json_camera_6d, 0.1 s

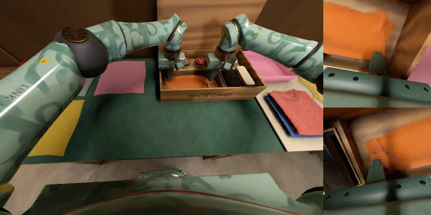R 247 -148 541, 1 51 86, -100 5 -2, 0. L 40 -152 545, -1 51 86, -100 4 -3, 0. Base. Head -3 60. Camera 1198, 0 -50 -87
{"right": {"position": [0.247, -0.148, 0.541], "rotation": [0.051, 0.856, -0.515, -0.999, 0.047, -0.020], "gripper": 0.000}, "left": {"position": [0.040, -0.152, 0.545], "rotation": [0.044, 0.857, -0.513, -0.999, 0.035, -0.027], "gripper": 0.000}, "base": [0.000, 0.000, 0.000], "head": [-0.046, 1.049]}

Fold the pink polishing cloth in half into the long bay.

{"right": {"position": [0.247, -0.143, 0.551], "rotation": [0.050, 0.859, -0.510, -0.999, 0.047, -0.019], "gripper": 0.000}, "left": {"position": [0.040, -0.146, 0.554], "rotation": [0.045, 0.860, -0.508, -0.999, 0.036, -0.027], "gripper": 0.000}, "base": [0.000, 0.000, 0.000], "head": [-0.046, 1.047]}
